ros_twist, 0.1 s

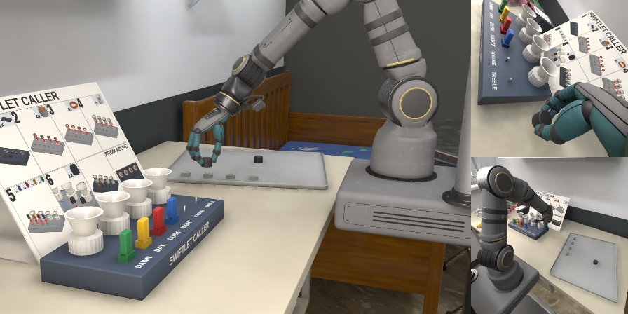R 476 92 110, -1 -1 -100, 77 64 -1, 18, tips 13 25 104, 20 56 105, 5 55 105. Base. Camera 68 1139 395, 30 -92 -24, -95 -31 1

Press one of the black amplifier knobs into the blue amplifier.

twist: {linear: {x: -0.023, y: 0.266, z: 0.023}, angular: {x: 0.00, y: 0.00, z: 0.29}}
gripper: {position: 0.004}
thumb: {thumb_x: 0.000, thumb_y: 0.000, thumb_z: 0.000}
index: {index_x: 0.000, index_y: 0.000, index_z: 0.000}
middle: {middle_x: 0.000, middle_y: 0.000, middle_z: 0.000}
cmd_vel: {linear: {x: 0.000, y: 0.000}, angular: {z: 0.00}}
